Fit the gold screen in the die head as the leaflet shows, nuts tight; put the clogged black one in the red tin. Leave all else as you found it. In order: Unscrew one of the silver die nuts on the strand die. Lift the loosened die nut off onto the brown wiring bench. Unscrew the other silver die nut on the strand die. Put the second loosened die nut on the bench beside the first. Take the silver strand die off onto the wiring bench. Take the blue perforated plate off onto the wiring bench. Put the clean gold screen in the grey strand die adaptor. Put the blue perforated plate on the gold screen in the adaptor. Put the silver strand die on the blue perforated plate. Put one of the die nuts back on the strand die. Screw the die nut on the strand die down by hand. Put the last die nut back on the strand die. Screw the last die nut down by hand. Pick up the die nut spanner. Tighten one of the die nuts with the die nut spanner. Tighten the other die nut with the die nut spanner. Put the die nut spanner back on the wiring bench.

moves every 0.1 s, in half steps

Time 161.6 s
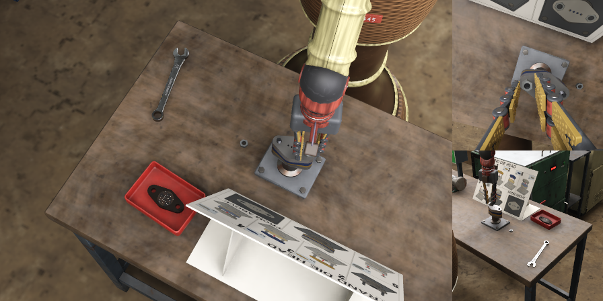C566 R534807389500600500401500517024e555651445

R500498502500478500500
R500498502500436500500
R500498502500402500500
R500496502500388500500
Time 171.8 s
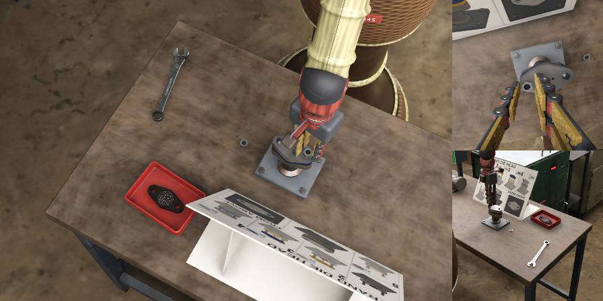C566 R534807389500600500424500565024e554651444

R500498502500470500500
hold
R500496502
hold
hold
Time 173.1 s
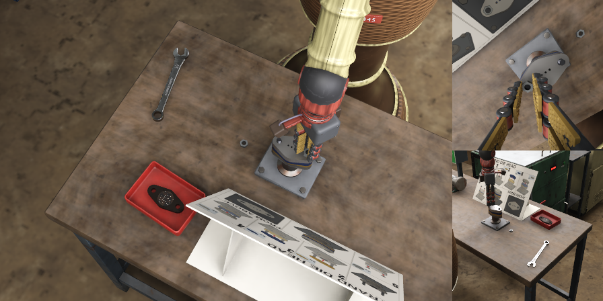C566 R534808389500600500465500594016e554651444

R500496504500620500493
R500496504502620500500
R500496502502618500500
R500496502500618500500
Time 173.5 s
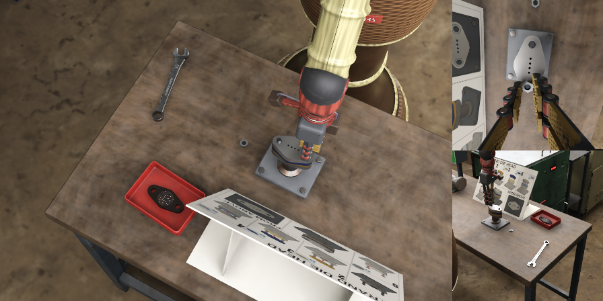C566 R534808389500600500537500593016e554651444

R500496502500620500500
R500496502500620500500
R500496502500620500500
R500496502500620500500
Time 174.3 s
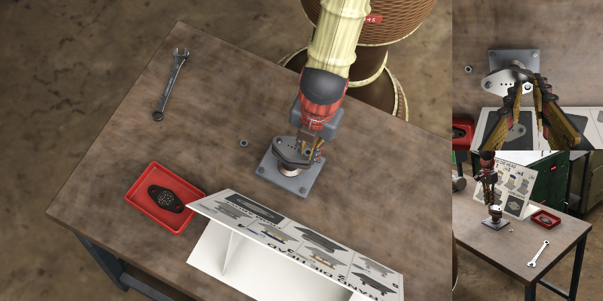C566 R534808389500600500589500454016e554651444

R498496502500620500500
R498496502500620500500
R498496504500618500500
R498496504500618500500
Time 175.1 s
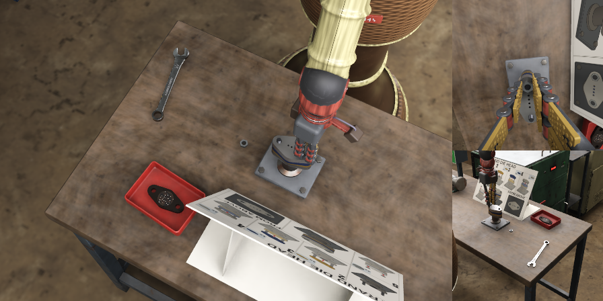C566 R534808389500600500445500416016e554651444

R498496504500620500500
R498496504502620500500
R500496504502620500500
R500496504500612500500
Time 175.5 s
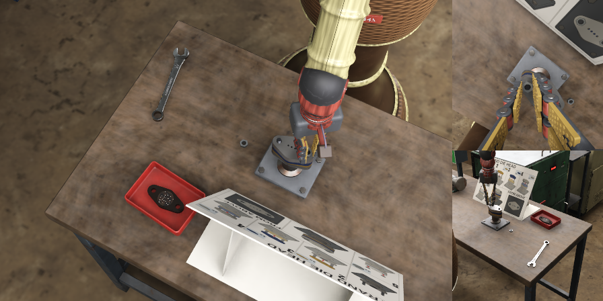C566 R534808389500600500400500495016e554651444

R500496504500572500500
R500496504500530500500
hold
hold
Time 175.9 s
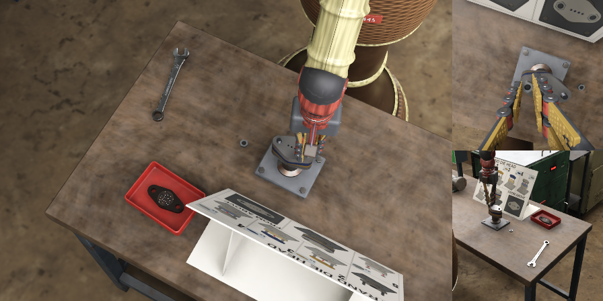C566 R534808389500600500402501517016e554651444

R500496504502496500510
R500496504502488500507
R500496504500450500500
R500496504500408500500
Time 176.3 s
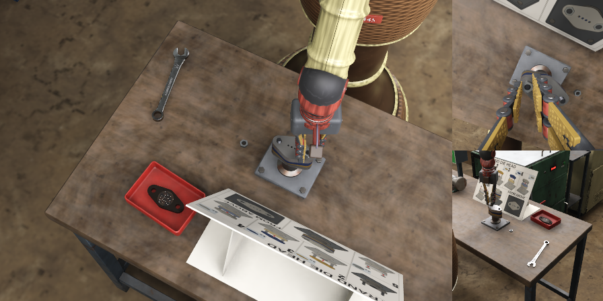C566 R534808389500600500400500496016e554651444

R500496504500384500500
R500498502500378500500
R500498500500380500500
R500498500500380500500
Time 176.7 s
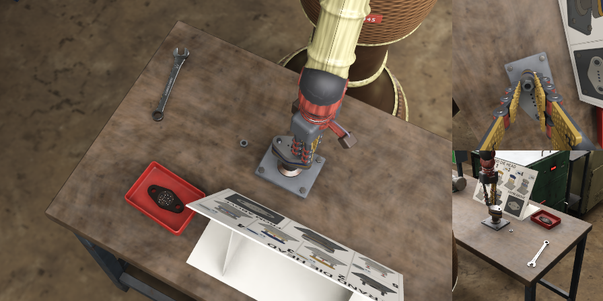C566 R534808389500600500429500430023e554651443

R500496502498380500500
R500496502498380500500
R500496504500380500500
R502496502500380500500
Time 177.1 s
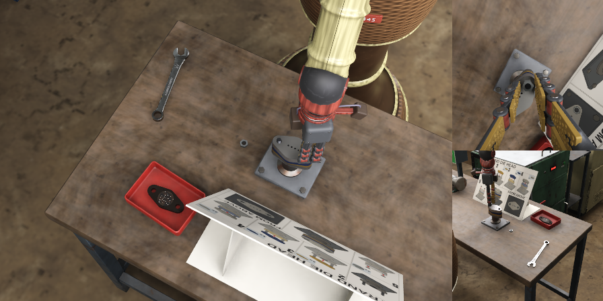C566 R534808389500600500515500401023e554651444

R502498502500380500500
R500498502500382500500
R500498502500382500500
R500496502500380500500
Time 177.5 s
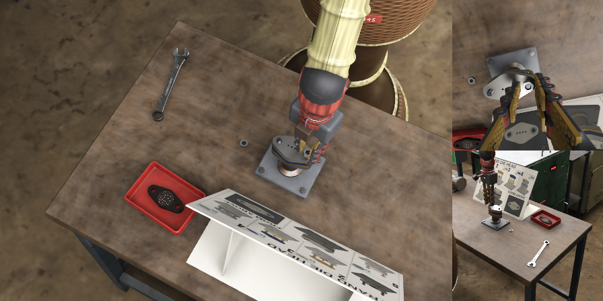C566 R534808389500600500583500445023e554651444

R500496502500380500500
R500496502500380500500
R500498502500380500500
R500498502500380500500
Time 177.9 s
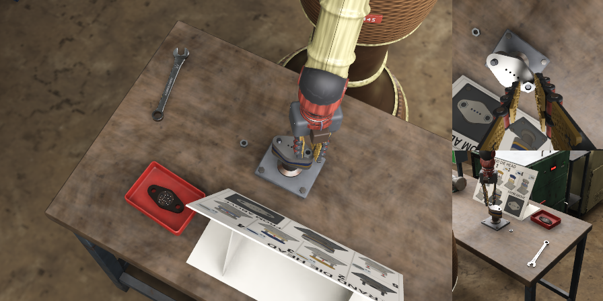C566 R534808389500600500599500515023e554651444

R502496502500380500500
R502496502500382500500
R502496502500382500500
R500498502500380500500
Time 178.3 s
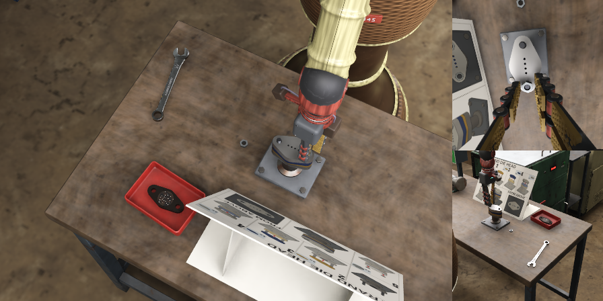C566 R534808389500600500546500589023e554651443

R500496502500380500500
R500496502500380500500
R500496502498380500500
R500498502498380498500
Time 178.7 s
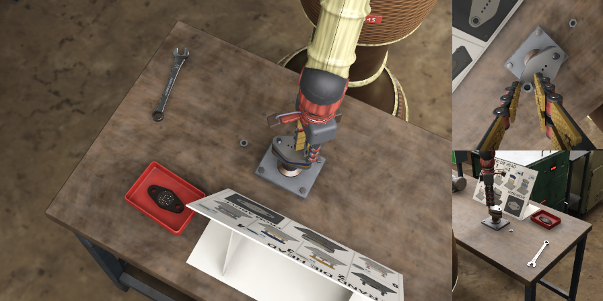C566 R534808389500600500465500593023e554651444

R500498502500380500500
R500496502500388500500
R502496502500428500500
R502496502500470500500
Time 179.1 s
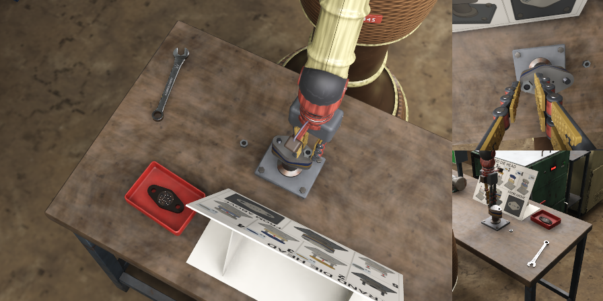C566 R534808389500600500416500554023e554651444

hold
hold
R500498502500504500486
hold
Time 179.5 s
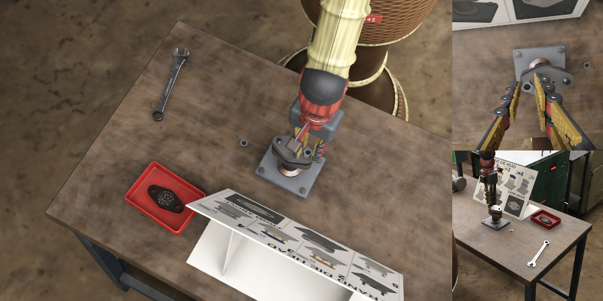C566 R534808389500600500416500555023e554651443

R500496502500506500500
R500496502498514500500
R500496502498550500500
R502498504500590500500
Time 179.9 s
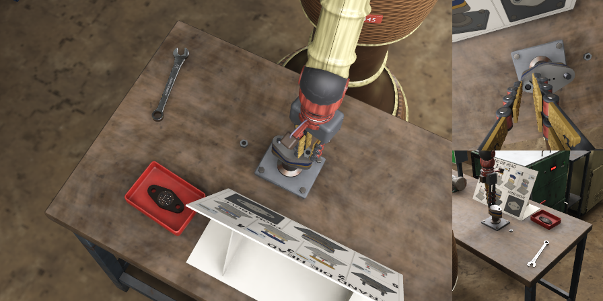C566 R534808389500600500431500572017e554651444

R498498504502614500500
R500498504502618500500
R500496504500620500493
R500496504500620500500
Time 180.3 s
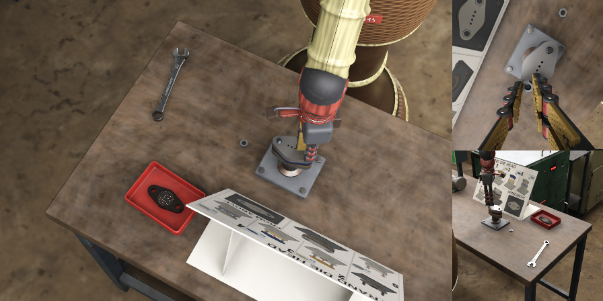C566 R534808389500600500496500600016e554651444

R500496504500620500500
R500496504502618500500
R500496504502618500500
R500496504500620500500
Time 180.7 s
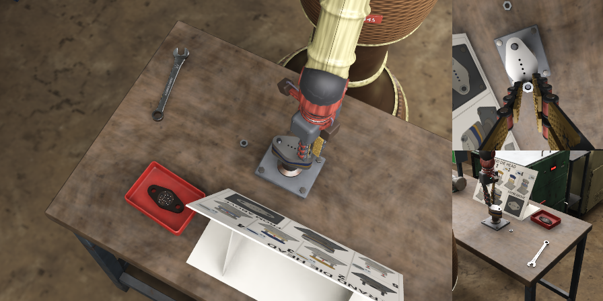C566 R534808389500600500578500562016e554651444

R500496504500620500500
R500498504500620500500
R500498502500620500500
R500498502500620500500
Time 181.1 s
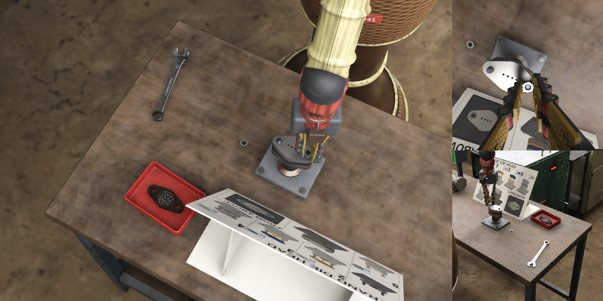C566 R534808389500600500599500483016e554651444

R500498502500618500500
R500498502500618500500
R500498502500620500500
R500498502500620500500
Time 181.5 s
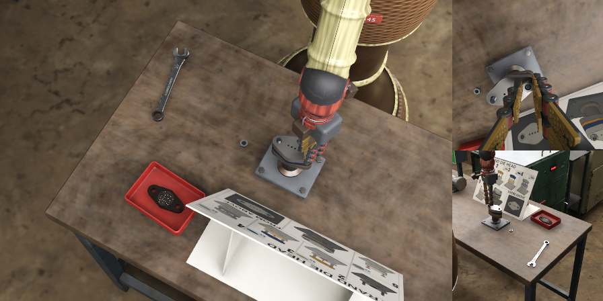C566 R534808389500600500554500416016e554651443

R500498502500620500500
R500498502500618500500
R498498502500618500500
R498498502500620500500
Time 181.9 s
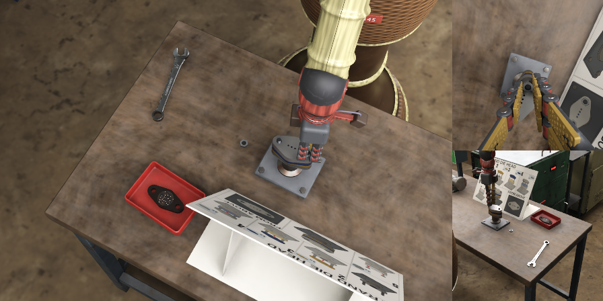C566 R534808389500600500484500401016e554651443

R498498502500620502500
R498498502500620502500
R498496502500618502500
R498496504500618500500
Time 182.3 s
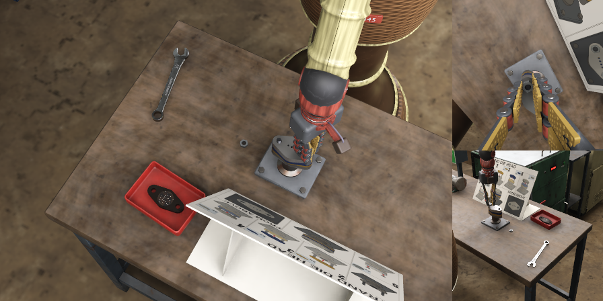C566 R534808389500600500416500446016e554651443

R498496504500618500500
R498496504500612502500
R498496504500574502500
hold
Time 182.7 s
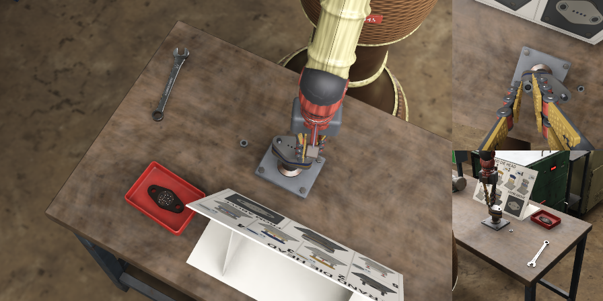C566 R534808389500600500401500515016e554651443

hold
R498496504500500500500
hold
hold
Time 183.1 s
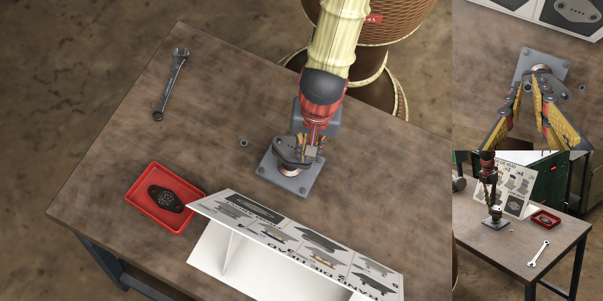C566 R534808389500600500402500518016e554651444

R498496504502496500510
R498496504502488500508
R498496504500448500500
R498496504500408500500
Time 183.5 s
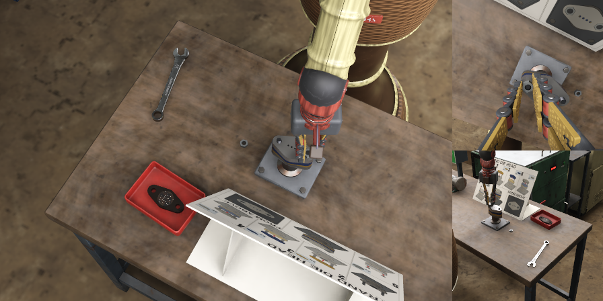C566 R534808389501600500400501495019e554651443

R498496504500384500500
R500498502500380500500
R500498502498380500500
R502498502498380500500
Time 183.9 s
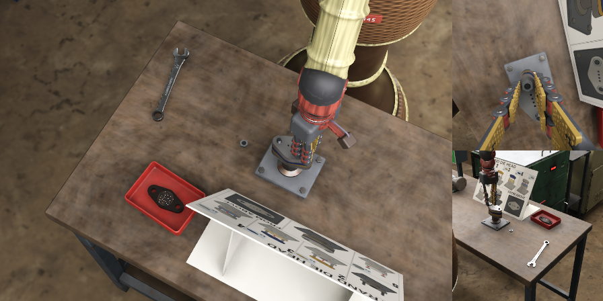C566 R534808389500600500429500430024e554651443

R502496502500380500500
R502496502500380500500
R500496502500380500500
R500498502500380500500
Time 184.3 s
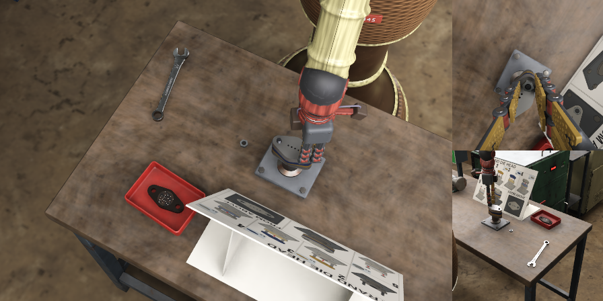C566 R534808389500600500505500400024e554651443

R500498502500380500500
R500496502500380500500
R500496502500380500500
R500496502500382500500
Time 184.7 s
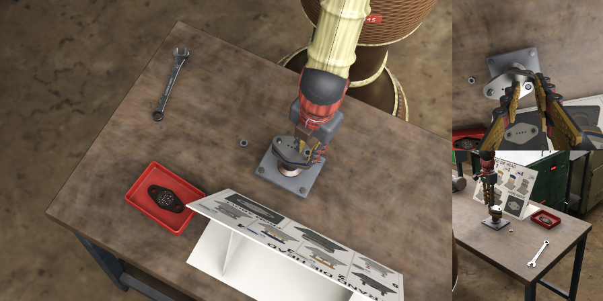C566 R534808389500600500578500437024e554651443

R500498502500382500500
R500496502500380500500
R502496502500380500500
R502496502500380500500
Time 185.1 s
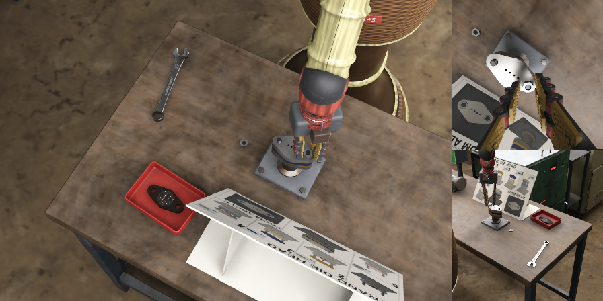C566 R534808389500600500597500525024e554651443

R500498502500380500500
R500498502500380500500
R500498502500380500500
R502496502500382500500
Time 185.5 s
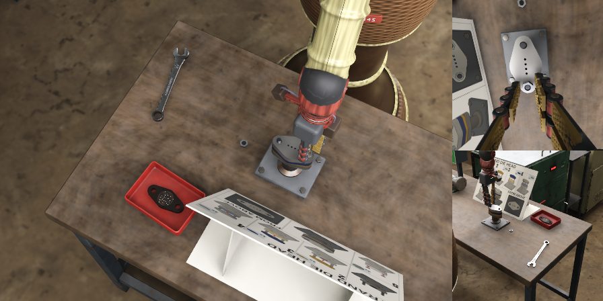C566 R534808389500600500546500589024e554651443

R502496502500382500500
R500496502500380500500
R500498502500380500500
R500498502500380500500
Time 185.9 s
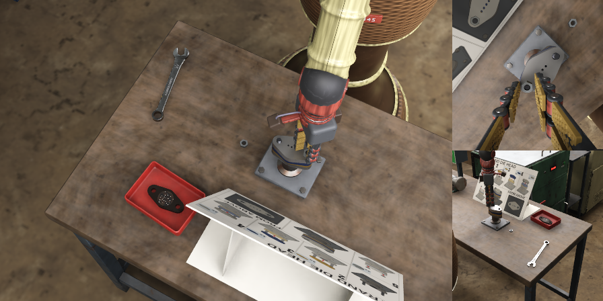C566 R534808389500600500475500597024e554651443

R500496502500380498500
R500496502500388498500
R500496502500428500500
R502498502498470500500
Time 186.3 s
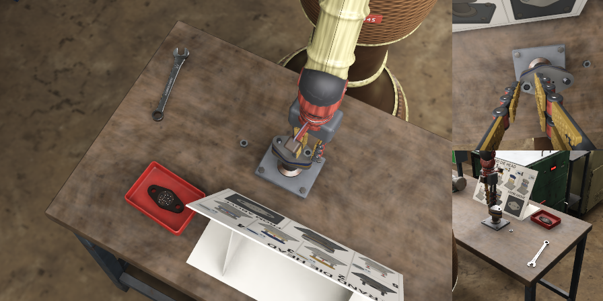C566 R534808389500600501417500556024e554651443

R502496502
R500496502500500500500
R500496502
hold
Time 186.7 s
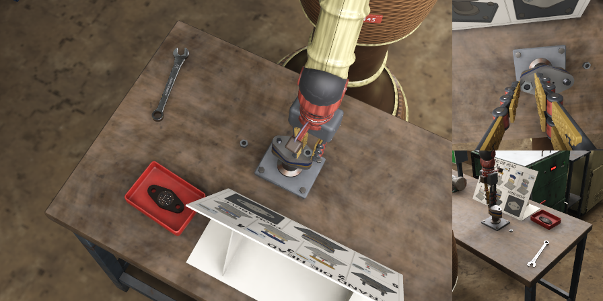C566 R534808389500600500416500554024e554651443

hold
hold
hold
R500496504
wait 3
R502498502500502500486
R502498502500504500500
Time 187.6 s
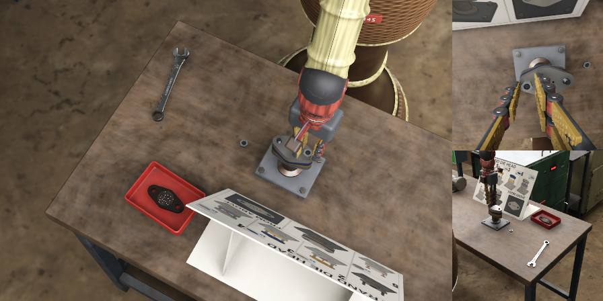C566 R534808389500600500416500555024e554651443

R502496502500506500500
R500496502500512500500
R500496502500548500500
R500498502500590500500
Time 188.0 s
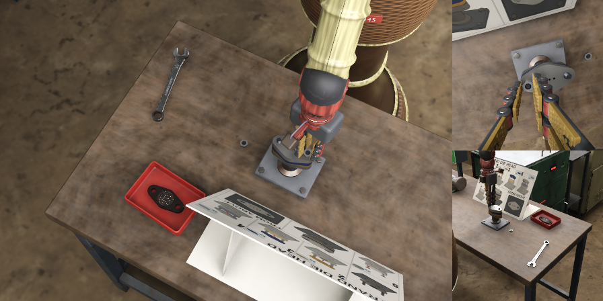C566 R535808389500600500430500572017e554651443

R498496504500616502500
R498496504500620502500
R497496506500620500493
R497496506500620500500
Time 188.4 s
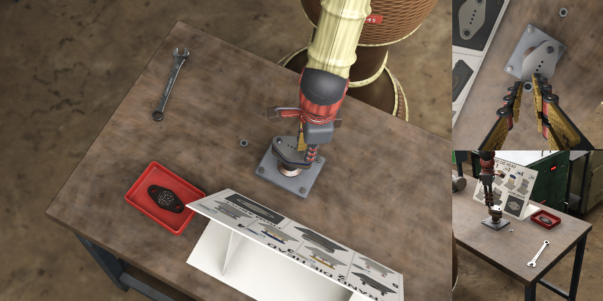C566 R534808389500600499507501600016e554651443

R497496506502620500500
R499496506502620500500
R499496506500620500500
R499496506500620500500
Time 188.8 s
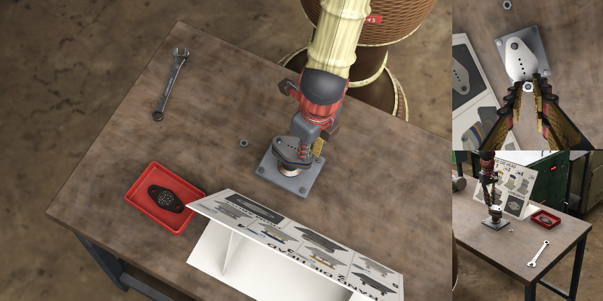C566 R534808389500600499578501562016e554651444

R499496506502620500500
R499496506502620498500
R501496506500620498500
R501496506500620500500
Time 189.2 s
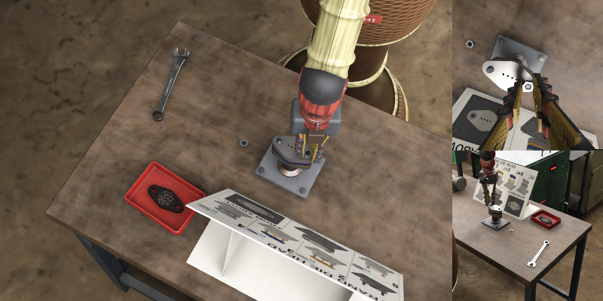C566 R534808389500600499599500483016e554651444

R501496506502618500500
R502496504502618500500
R502496504500620500500
R502496504500620500500
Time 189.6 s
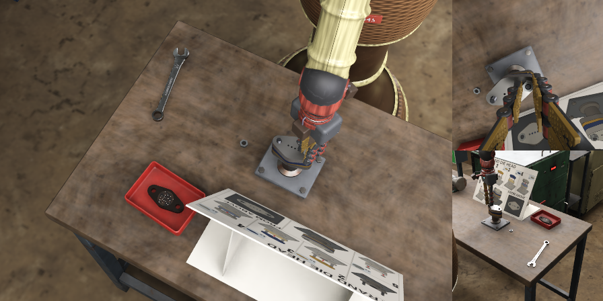C566 R534808389500600500554500416016e554651443

R502496504500620500500
R500496504500620500500
R500496504500620500500
R500496502500618500500
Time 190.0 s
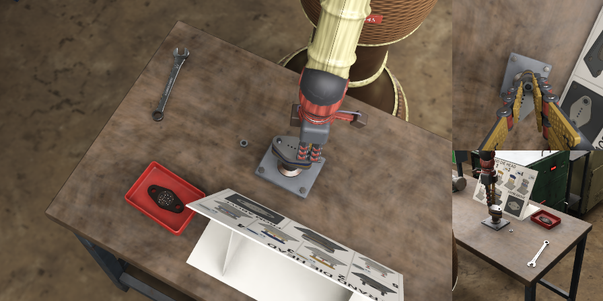C566 R534808389500600500474500404016e554651443

R500496502500618500500
R500496502500620500500
R500496502500620500500
R500496504500620500500
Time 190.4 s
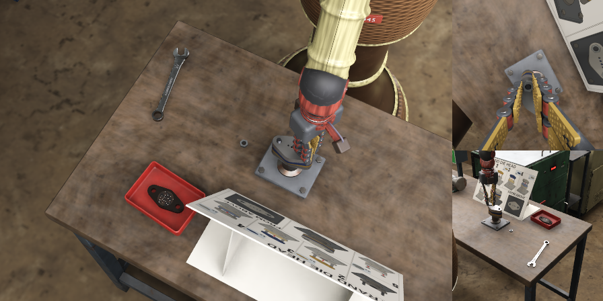C566 R534808389500600500411500455016e554651443

R498496504500618500500
R498496504500612500500
R498496504500574502500
hold
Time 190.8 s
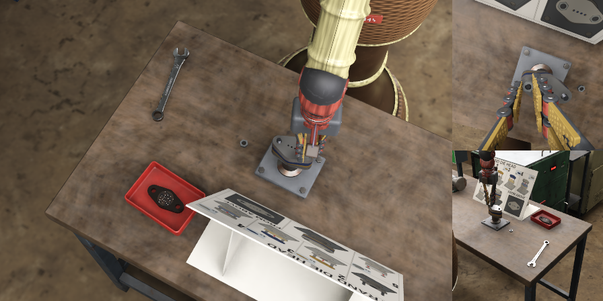C566 R534808389500600500401500517016e554651443

R498496504502504500500
hold
hold
hold
R498496504500496502510
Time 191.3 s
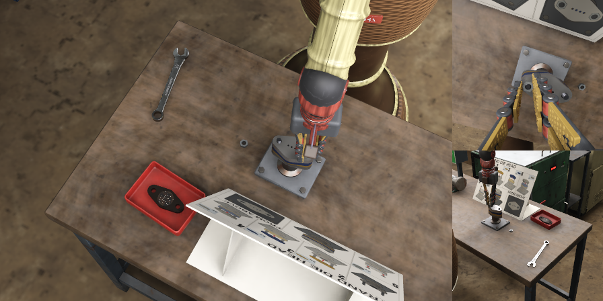C566 R534808389501600500401500517016e554651443

R498496504500488502507
R498496504500452500500
R498498504500414500500
R500498502500392500500
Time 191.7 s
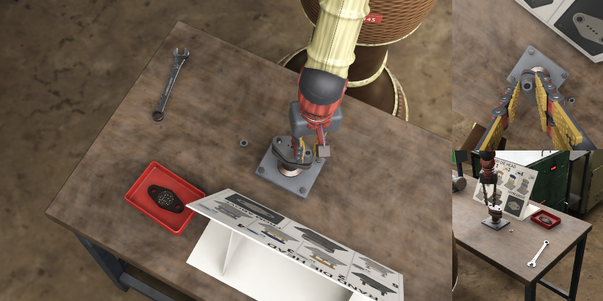C566 R534808389500600500401500487026e554651443

R502498502500388500500
R502496502500388500500
R500496502500388500500
R500496502500388500500
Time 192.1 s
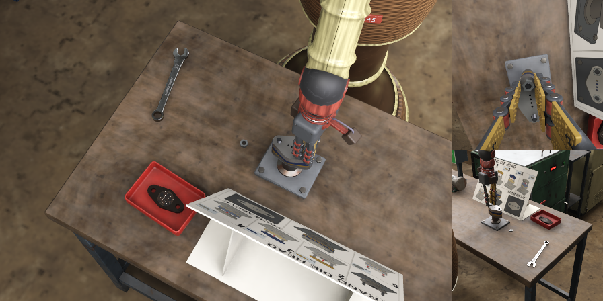C566 R534808389500600500439500421023e554651443

R500496502500388500500
R500498502500388498500
R500498502500388498500
R500498502500388500500
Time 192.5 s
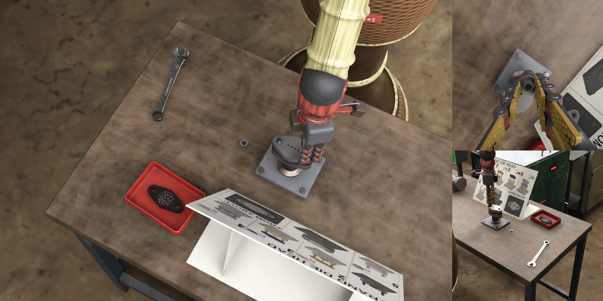C566 R534809389500600500523500403023e554652443

R500496502498388500500
R502496502500388500500
R502496502500388500500
R502498502500388500500
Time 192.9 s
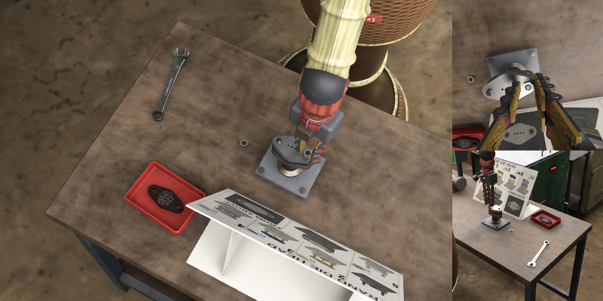C566 R534808389500600500585500447023e554651443

R500498502500388500500
R500496502500388500500
R500496502500388500500
R500496502500388500500
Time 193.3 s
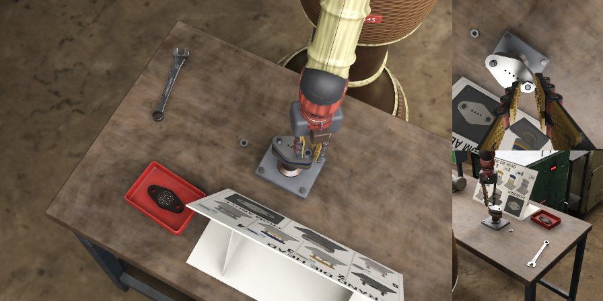C566 R534808389500600500597500523023e554651443

R500498502500388500500
R500496502500388500500
R500496502500388500500
R502496502500388500500
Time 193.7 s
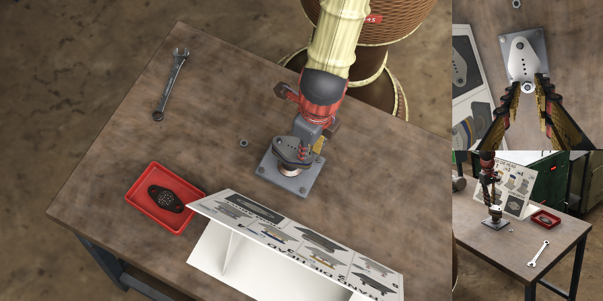C566 R534808389500600500553500585023e554651443

R502498502500388500500
R502498502500386500500
R500498502500386498500
R500496502500388498500
